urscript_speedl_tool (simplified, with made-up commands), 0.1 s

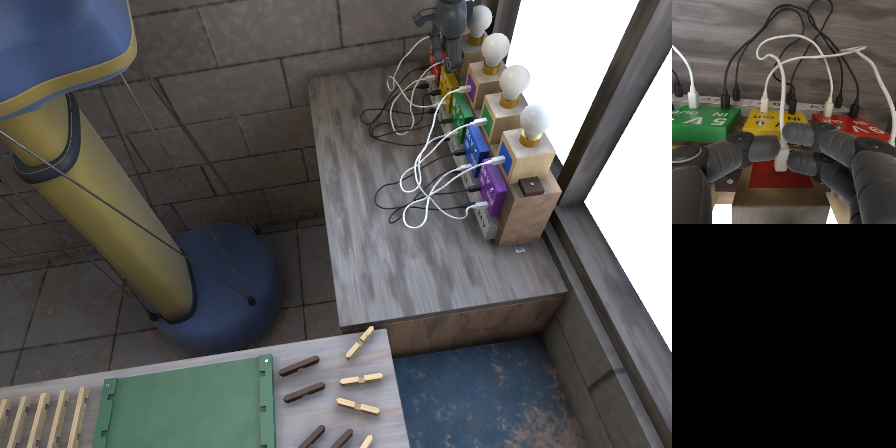R 207 690 973, 4 100 9, -15 -8 99, 3, tips 0 -15 157, 15 7 160, -15 13 160. Camera 1683, -8 81 58, 100 10 0

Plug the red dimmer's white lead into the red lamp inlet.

speedl(in_tool([0.000, -0.001, 0.000, 0.00, 0.00, 0.00]), a=5)
rq_move(255)
set_thumb([0.000, -0.067, 0.040])
set_index([0.000, 0.070, 0.037])
set_middle([0.000, 0.056, 0.035])
